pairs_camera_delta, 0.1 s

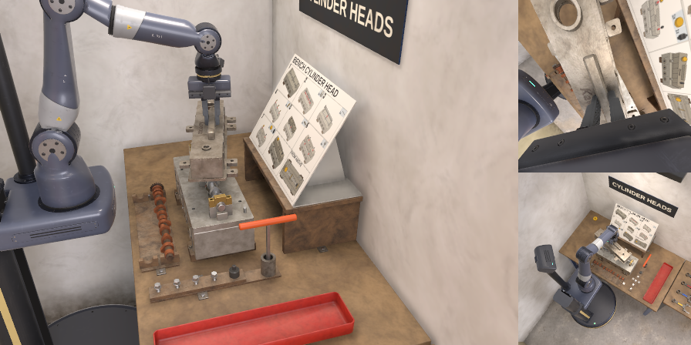R -129 -145 1322, 2 86 50, 100 -4 4, 18. Base. Camera 793, -1 -87 -49

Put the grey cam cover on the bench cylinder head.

position x=+14 y=+13 z=-30 rotation rx=-0.6 ry=-7.3 rz=-4.3 grip=-18
